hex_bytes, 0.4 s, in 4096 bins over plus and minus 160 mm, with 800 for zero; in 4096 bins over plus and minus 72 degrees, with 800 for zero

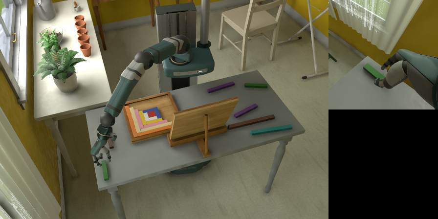R -390 1388 977, 27 93 -24, -90 15 -42, 21, tips 15 21 125, 15 72 126, 7 44 74. Base. Camera 2216, -4 72 69, 100 5 0

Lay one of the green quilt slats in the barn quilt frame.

7C28A395B7E084883FC73800800800800800800800800800800800800
